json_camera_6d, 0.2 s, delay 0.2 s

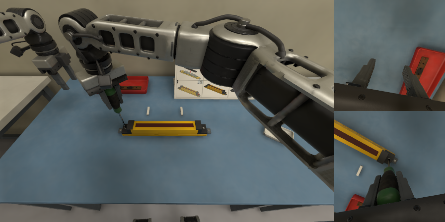R -171 -29 417, 0 66 75, -74 50 -45, 29. L -399 -120 523, 0 66 76, 0 -76 66, 57. Base. Head -2 49. Camera 466, 0 -66 -75
{"right": {"position": [-0.171, -0.029, 0.417], "rotation": [0.673, 0.557, -0.487, -0.739, 0.504, -0.446], "gripper": 0.029}, "left": {"position": [-0.399, -0.120, 0.523], "rotation": [-1.000, -0.002, 0.004, 0.004, -0.755, 0.655], "gripper": 0.057}, "base": [0.000, 0.000, 0.000], "head": [-0.042, 0.850]}

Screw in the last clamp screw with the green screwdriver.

{"right": {"position": [-0.170, -0.027, 0.419], "rotation": [-0.200, 0.736, -0.647, -0.980, -0.150, 0.131], "gripper": 0.019}, "left": {"position": [-0.399, -0.120, 0.524], "rotation": [-1.000, -0.002, 0.004, 0.004, -0.755, 0.656], "gripper": 0.057}, "base": [0.000, 0.000, 0.000], "head": [-0.042, 0.849]}
